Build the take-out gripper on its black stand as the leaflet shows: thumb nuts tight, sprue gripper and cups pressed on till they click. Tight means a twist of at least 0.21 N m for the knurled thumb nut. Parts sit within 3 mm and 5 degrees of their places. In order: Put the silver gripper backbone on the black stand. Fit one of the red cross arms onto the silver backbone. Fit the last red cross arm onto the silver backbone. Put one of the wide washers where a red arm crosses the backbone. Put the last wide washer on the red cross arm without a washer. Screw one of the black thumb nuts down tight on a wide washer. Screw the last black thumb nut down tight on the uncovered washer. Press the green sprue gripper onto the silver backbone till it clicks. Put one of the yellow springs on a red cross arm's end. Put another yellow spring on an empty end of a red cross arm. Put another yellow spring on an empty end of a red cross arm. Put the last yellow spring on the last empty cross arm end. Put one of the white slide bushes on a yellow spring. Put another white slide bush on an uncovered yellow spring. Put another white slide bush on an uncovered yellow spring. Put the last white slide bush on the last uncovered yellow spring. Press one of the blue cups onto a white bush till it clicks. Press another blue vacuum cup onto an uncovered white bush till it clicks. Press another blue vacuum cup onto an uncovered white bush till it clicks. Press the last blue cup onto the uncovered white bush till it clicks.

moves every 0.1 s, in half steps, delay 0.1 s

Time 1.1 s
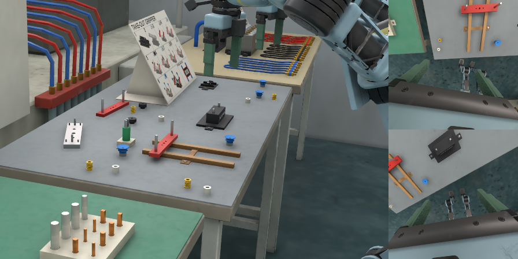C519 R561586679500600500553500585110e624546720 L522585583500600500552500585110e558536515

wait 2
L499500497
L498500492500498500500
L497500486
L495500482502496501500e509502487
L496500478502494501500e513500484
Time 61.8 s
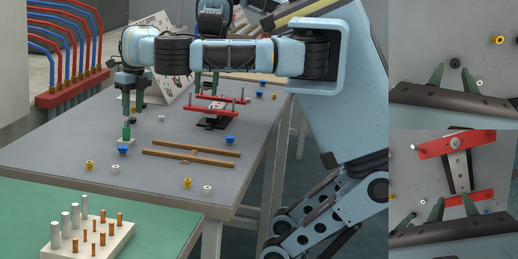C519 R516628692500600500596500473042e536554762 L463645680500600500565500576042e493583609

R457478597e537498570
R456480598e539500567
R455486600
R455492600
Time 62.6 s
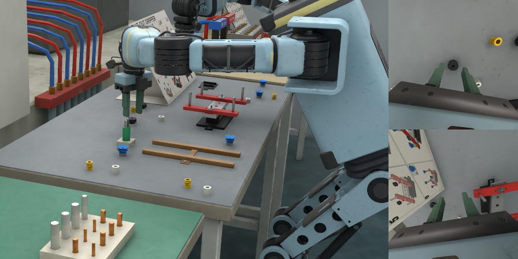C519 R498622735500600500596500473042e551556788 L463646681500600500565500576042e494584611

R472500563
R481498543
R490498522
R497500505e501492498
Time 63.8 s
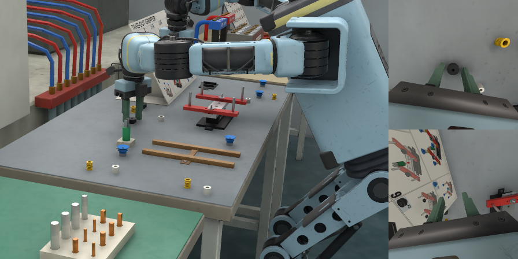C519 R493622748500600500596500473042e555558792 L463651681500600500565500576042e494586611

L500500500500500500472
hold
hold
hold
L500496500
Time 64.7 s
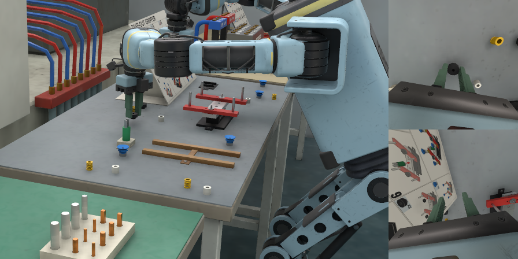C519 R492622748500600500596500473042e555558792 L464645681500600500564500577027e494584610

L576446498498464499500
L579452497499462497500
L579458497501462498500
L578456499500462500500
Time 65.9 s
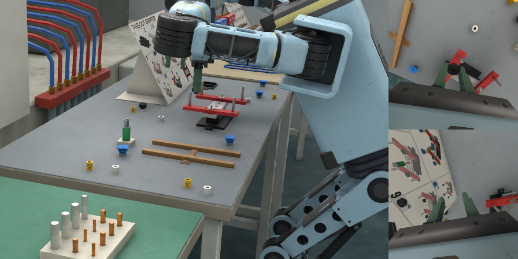C519 R493622748500600500596500473042e555558792 L512624680500600499490501599027e494570605

L520528499501496498500
L507512500
L502504501
hold
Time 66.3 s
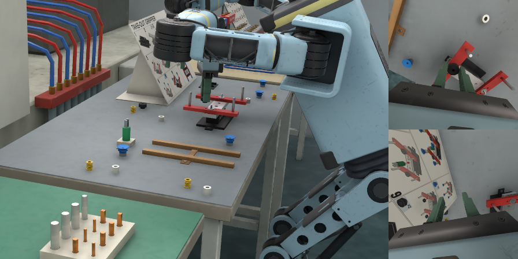C519 R492622748500600500596500473042e555558792 L518630680500600500485500599027e494573606

L500500500
hold
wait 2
L510500499
L523502498
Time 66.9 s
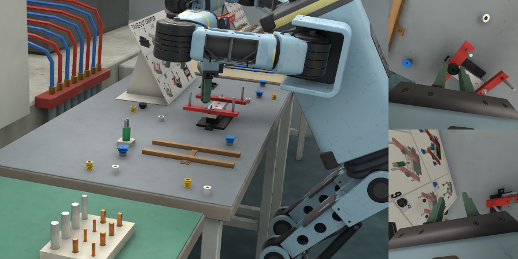C519 R492622748500600500596500473042e555558792 L518631680500600500485500599027e494574606

L524504499
L520504499
L510506499
L503508499
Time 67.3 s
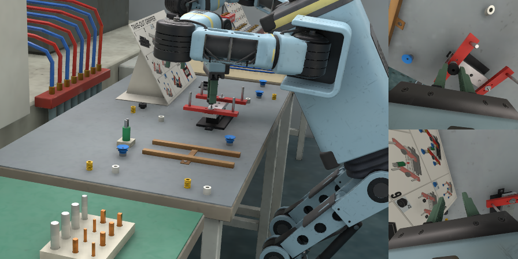C519 R493622748500600500596500473042e555558792 L523632680500600500485500599027e494574608

L498508499
L497508501e500496500
L497508501
L500506500
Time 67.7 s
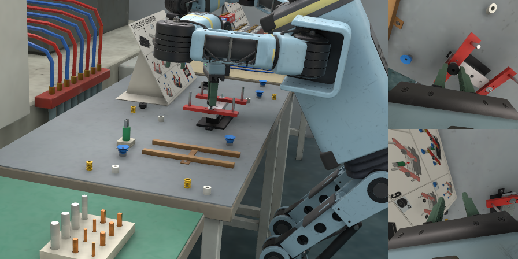C519 R493622748500600500596500473042e555558792 L522633680500600500485500599027e494574608

hold
hold
hold
L500504500
L500506500500508500500
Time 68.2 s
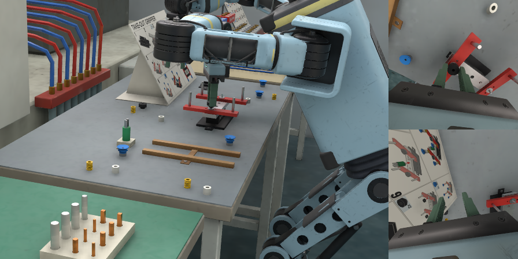C519 R493622748500600500596500473042e555558792 L522634680500600500485500599027e494574608

L500504500500544500500
L500504500500582500500
L500504500500602500500
L499504502500604500500e501498503
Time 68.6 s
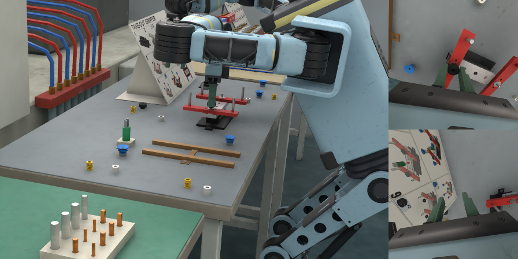C519 R493622748500600500596500473042e555558792 L522634679500600500516500599027e494575608

L499504502500604500500
L499506502500606500500
R499500502500498500500 L499504502500606500500
R499500502 L499504502500606500500
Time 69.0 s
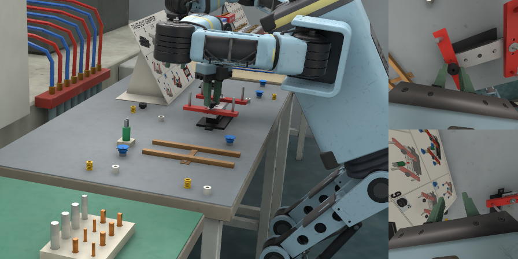C519 R493622748500600500596500473042e555558792 L522634679500600500580500559027e494575608

L499504502500606500500e501500503
L501504503500606500500
L501506503500606500500
L501506503500606500500
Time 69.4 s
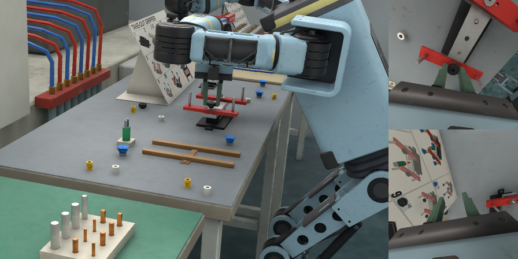C519 R492622748500600500596500473042e555558792 L522634679500600500599500486027e494575608

R500500500 L502504501500606500500e501500503
L502504501500606500500
L502504501500606500500
L502504501500606500500
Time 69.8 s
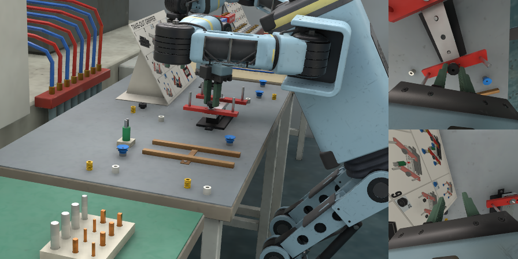C519 R492622748500600500596500473042e555558792 L522634679500600500560500420027e494576608

L502506501500606500500e501500503
L502506501500606500500
L502506501500606500500
L503504499498606499500
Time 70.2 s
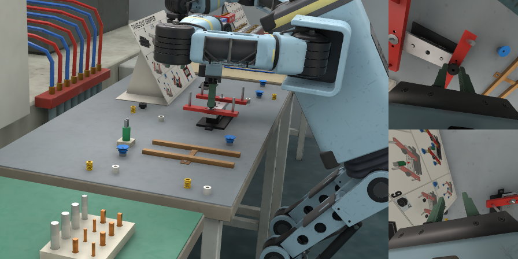C519 R493622748500600500596500473042e555558792 L522634680499600500487500401027e494576608

L503504499498604499500e498502499
L503504499500604500500
L501504498500606500500
L501504498498606499500e501500503
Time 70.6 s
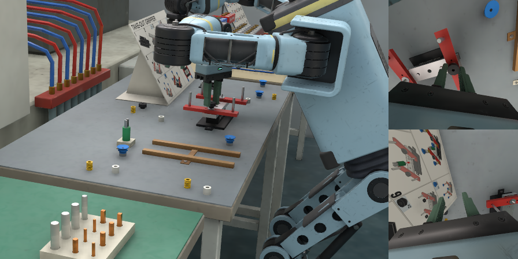C519 R492622748500600500596500473042e555558792 L522634680500600500421500438027e493576608

L500504500498606499500
L500504500500600500500
L500504500500562500500
L500504500500524500500
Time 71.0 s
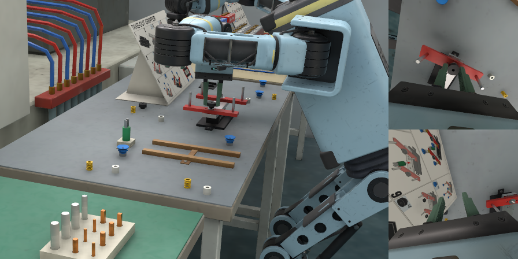C519 R493622748500600500596500473042e555558792 L522634680500600500400500510027e494577608

hold
hold
L500500500
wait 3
L500502500500498500510
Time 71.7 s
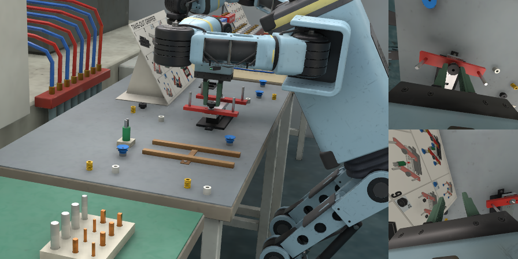C519 R492622748500600500596500473042e555558792 L522634680500600500402500520027e493577608

L500504500500488500509
L500504500500452500500
L500502500500414500500
L500500500500396500500e500498500
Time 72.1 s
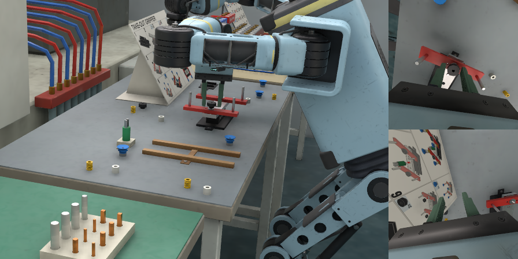C519 R492622748500600500596500473042e555558792 L522635680500600500400500495036e493578608

L500500500500392500500
L500500500500390500500
L500500500500390500500e500498500
L500500500500390500500
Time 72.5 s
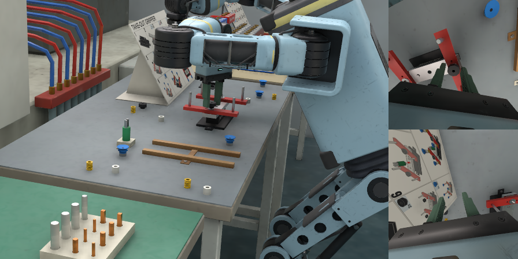C519 R492622748500600500596500473042e555558792 L522635680500600500435500424036e494578608

L500500500500390500500
L500500500500390500500e500498500
L500500500500392500500
L500500500500392500500
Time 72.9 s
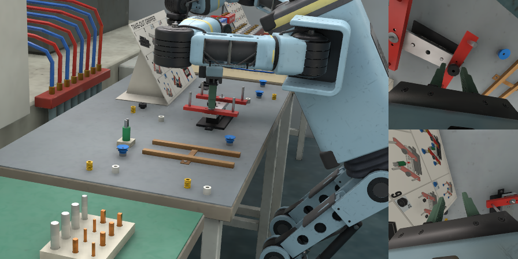C519 R492622748500600500596500473042e555558792 L522635680500600500511501401036e494578608

L500500500500390500500e501498503
L500500500500390500500
L500500500500392500500
L500500500498392499500e498498499
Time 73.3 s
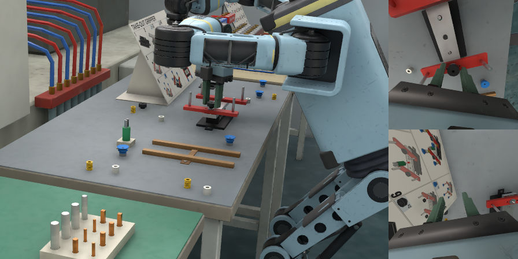C519 R492622748500600500596500473042e555558792 L522635680500600501580501440036e494577608

L500500500498390499500
L500500500500390500500
L500500500500390500500
L500500500500390500500e500498500
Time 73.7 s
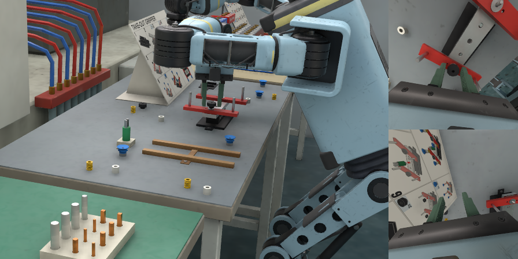C519 R492622748500600500596500473042e555558792 L522635680500600500596500527036e493578608

L500500500500390500500
L500500500500390500500
L500500500500390500500e500498500
L500500500500392500500
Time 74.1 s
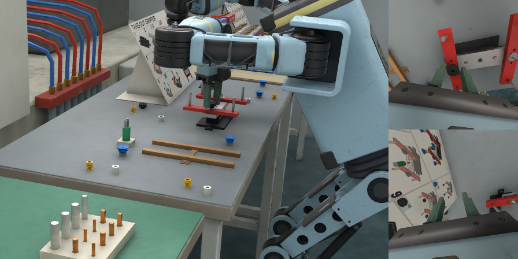C519 R492622748500600500596500473042e555558792 L522635680500600500546500589036e493577608

L500500500500392500500
L500500500500390500500e499498497
L500500500500390500500
L500500500500390500500
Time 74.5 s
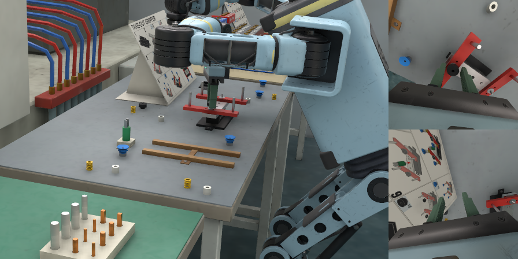C519 R492622748500600500596500473042e555558792 L522635680500600500477500597036e493577608

L500500500500398500478
L500500500500438500500e500496500
L500500500500488500500
L500500500500544500500
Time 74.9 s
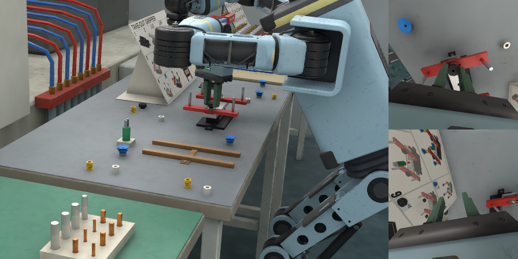C519 R492622748500600500596500473042e555558792 L522635680500600500428500570026e493577608

L500500500500588500500
L500500500500606500500
L500500500500610500500e500496500
L500500500500610500500
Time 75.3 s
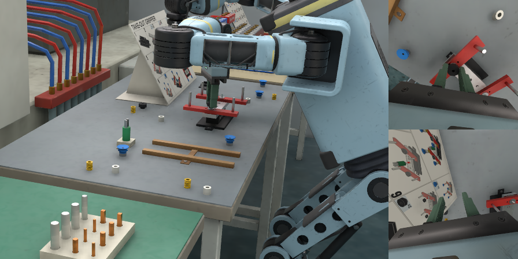C519 R492622748500600500596500473042e555558792 L522635680500600500493500600026e494577608

L500500500500610500500
L500500500500610500500
L500502500500608500500e500496500
L500500500500608500500
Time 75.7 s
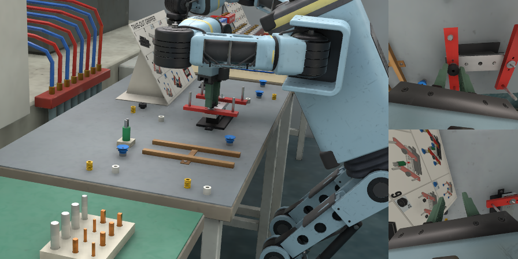C519 R492622748500600500596500473042e555558792 L522635679500600500560500580026e494578608

L500500500500608500500
L500500500500610500500
L500500500500610500500e500498500
L500500500500610500500
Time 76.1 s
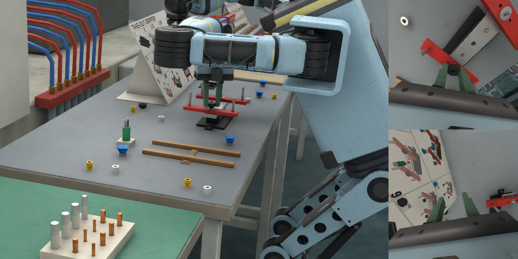C519 R492622748500600500596500473042e555558792 L522635679500600500600500501026e493577608

L500502500500610500500
L500500500500610500500
L500500500500610500500e500496500
L500500500500608500500
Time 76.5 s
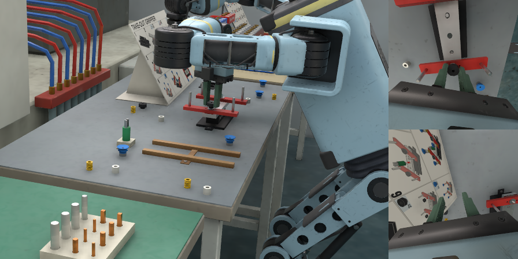C519 R492622748500600500596500473042e555558792 L522635679500600500576501435026e494578608

L500500500500608500500
L500502500500610500500
L500502500500610500500e500496500
L500500500500610500500
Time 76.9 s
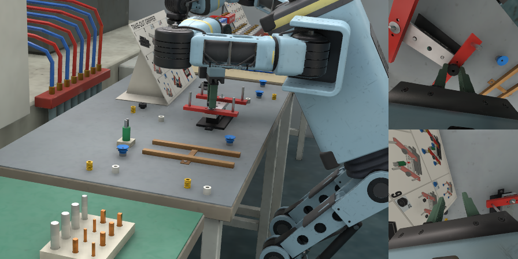C519 R492622748500600500596500473042e555558792 L522635680500600501505501400026e493578608

L500500500500610500500
L500500500500610500500
L500500500500608500500e500496500
L500500500500608500500
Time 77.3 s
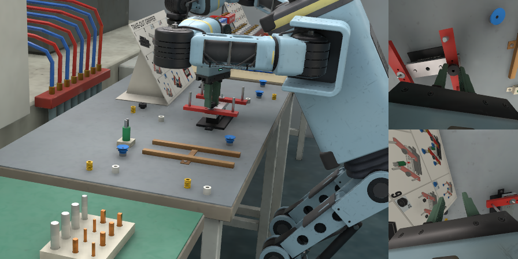C519 R492622748500600500596500473042e555558792 L522635680500600500430500428026e493578608

L500500500500610500500
L500500500500610500500
L500500500500602500500e501496503
L500500500500564500500
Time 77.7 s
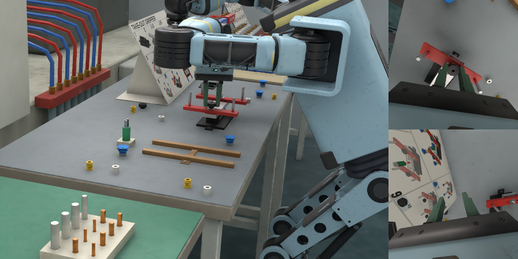C519 R492622748500600500596500473042e555558792 L522635680500600500400500501026e493578608

L500500500500524500500
hold
hold
L500500500500498500510
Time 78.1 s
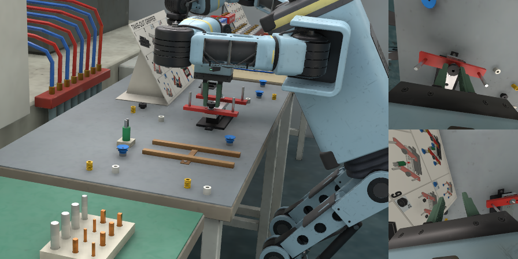C519 R492622748500600500596500473042e555558792 L522635680500600500402500520026e493577608

L500500500500488500500
L500500500500452500500
L500500500500412500500
L500500500500394500500e499498497
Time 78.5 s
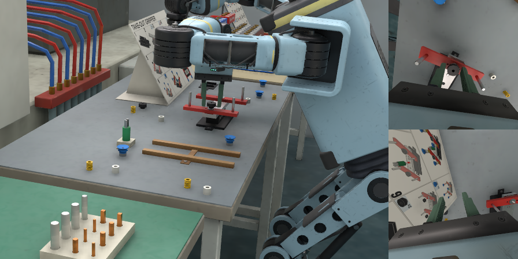C519 R492622748500600500596500473042e555558792 L522635680500600500400500495036e493578608

L500502500500392500500
L500500500500392500500
L500500500500390500500e500498500
L500500500500390500500
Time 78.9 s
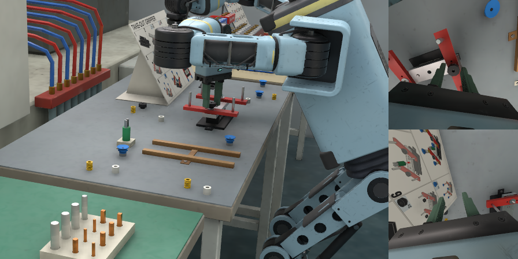C519 R492622748500600500596500473042e555558792 L522635680500600501435501424036e493578608

L500500500498390499500
L500500500498392499500
L500500500499392502500e501494506
L500500500499390502500
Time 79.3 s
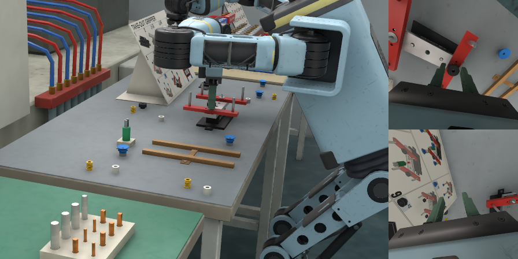C519 R492622748500600500596500473042e555558792 L522635680500600500511500401036e493578608

L500500500500390500500
L500502500500390500500e501500503
L500500500500392500500
L500498500500392500500
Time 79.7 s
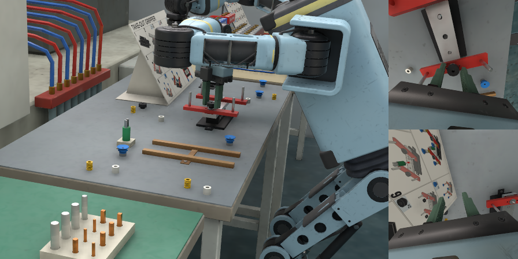C519 R492622748500600500596500473042e555558792 L522635680500600500580500440036e494578608

L500500500500390500500e501498503
L500500500500390500500
L500500500500390500500
L500500500500390500500
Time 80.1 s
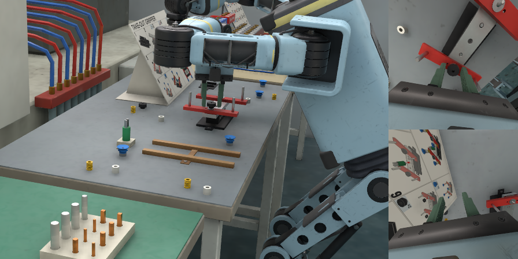C519 R492622748500600500596500473042e555558792 L522635680500600500596500528036e494578608

L500500500500392500500e500496500
L500500500500392500500
L500500500500390500500
L500500500500390500500e500500500
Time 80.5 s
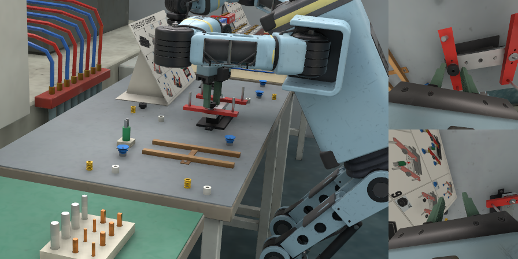C519 R492622748500600500596500473042e555558792 L522635680500600500555500584036e494577608

L500500500500392500500
L500500500500390500500
L500500500500390500500e500498500
L500500500500390500500
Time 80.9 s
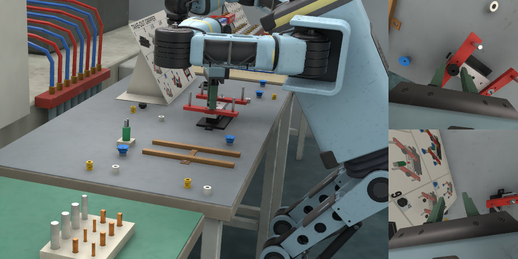C519 R492622748500600500596500473042e555558792 L522635680500600500476500597036e494578608

L500500500500398500478
L500500500500438500500
L500500500500488500500
L500500500500544500500e501494503
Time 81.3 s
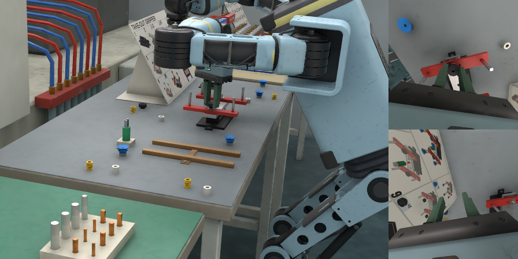C519 R492622748500600500596500473042e555558792 L522635680500600500428500569026e494578608

L500500500500588500500
L500500500500606500500
L500500500500610500500
L500500500500610500500e500496500
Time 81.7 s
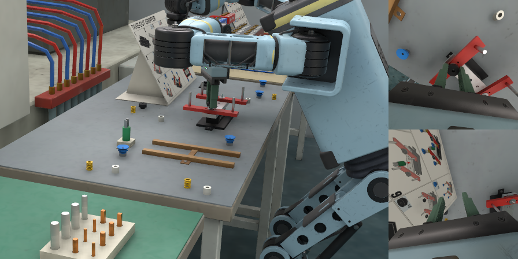C519 R492622748500600500596500473042e555558792 L522635680500600500482500598025e493578608

L500500500500610500500
L500500500500610500500
L500500500500610500500
L500500500500610500500e500496500
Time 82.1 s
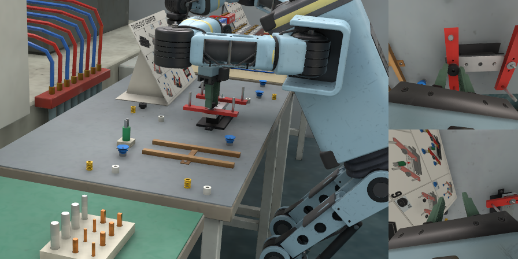C519 R492622748500600500596500473042e555558792 L522635680500600500559500581025e494578608

L500500500500610500500
L500500500500608500500
L500500500500610500500
L500500500500610500500e500496500
